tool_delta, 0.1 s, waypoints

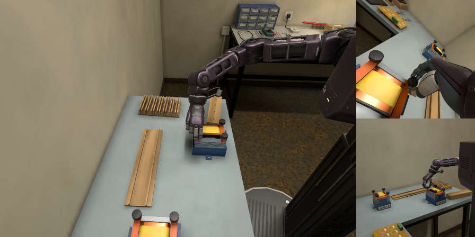R 79 546 538, 1 100 1, -13 1 -99, 21, tips 12 22 104, 20 57 106, 5 56 106, -8 34 55, -18 33 50. Base. Camera 662, 0 66 75, 100 -1 0

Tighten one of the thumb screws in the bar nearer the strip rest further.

R500499500500500474483t500505500i500496500m500499500r500501500l500500500 B500500500
